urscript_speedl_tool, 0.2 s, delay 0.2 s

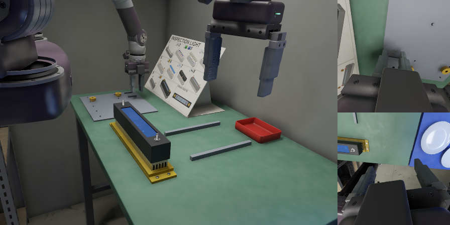R 118 113 420, 0 100 0, 71 1 -71, 94. L -124 356 1097, 0 100 0, -88 0 -48, 28. Base. Camera 405, 2 39 92, 100 -5 0

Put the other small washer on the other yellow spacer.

speedl(in_tool([0.000, 0.000, 0.000, 0.00, 0.00, 0.00]), a=5) # right
rq_move(0) # right
speedl(in_tool([-0.010, 0.004, 0.063, 0.00, 0.00, 0.00]), a=5) # left
rq_move(179) # left
set_base([0.000, 0.000, 0.00])
